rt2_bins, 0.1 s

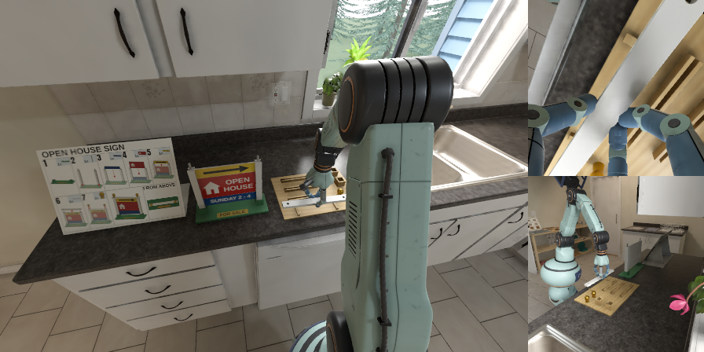R 337 -309 64, -1 1 -100, 90 -44 -1, 17, tips 0 -29 146, 5 7 143, -9 8 142. Base. Head -37 41. Camera 39 159 634, 60 -45 -66, -60 -80 0

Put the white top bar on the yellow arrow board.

0 133 141 141 128 128 128 251 128 128 128 129 127 128 127 127 128 128 128 128 128 128
